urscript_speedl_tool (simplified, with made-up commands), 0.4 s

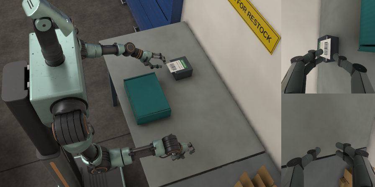R 220 1370 589, 39 90 21, 82 -44 37, 38, tips 0 -28 146, 12 27 147, -12 27 146. L 130 1368 1180, 87 49 -5, -49 86 -16, 25, tips 0 22 145, 12 -21 146, -12 -21 147. Base. Camera 1475, 0 82 57, 100 0 0

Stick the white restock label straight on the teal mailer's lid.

right: speedl(in_tool([0.000, 0.000, 0.000, 0.00, 0.00, 0.00]), a=5)
right: rq_move(176)
right: set_thumb([0.000, 0.000, 0.000])
right: set_index([0.000, 0.000, 0.000])
right: set_middle([0.000, 0.000, 0.000])
left: speedl(in_tool([-0.002, 0.001, 0.005, 0.03, 0.04, -0.01]), a=5)
left: rq_move(204)
left: set_thumb([0.000, 0.000, 0.000])
left: set_index([0.000, 0.000, 0.000])
left: set_middle([0.000, 0.000, 0.000])
set_base([0.000, 0.000, 0.000])
